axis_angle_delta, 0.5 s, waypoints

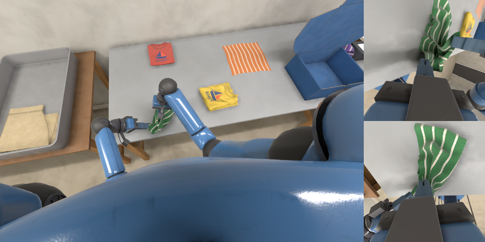R 472 31 887, 7 27 -96, -12 -95 -28, 2. L 414 121 856, 13 -70 -70, -10 -71 70, 2. Base. Camera 88 -12 1594, 39 -8 -92, -20 -98 0

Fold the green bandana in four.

right position: 0.4 -0.6 0.9; rotation: 0.17 -0.19 -0.97 2.9; gripper: 0.4
left position: 0.4 0.3 1.1; rotation: 0.24 0.37 0.90 2.9; gripper: 0.3
base: 0.0 0.0 0.0
